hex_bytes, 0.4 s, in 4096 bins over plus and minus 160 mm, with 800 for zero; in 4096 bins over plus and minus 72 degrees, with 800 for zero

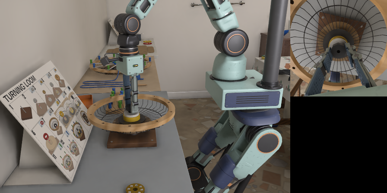R -62 362 924, 0 100 0, -47 0 88, 37. Base. Camera 487, -1 34 94, 100 3 0

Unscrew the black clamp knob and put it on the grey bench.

8008008008008017F7A26800800800
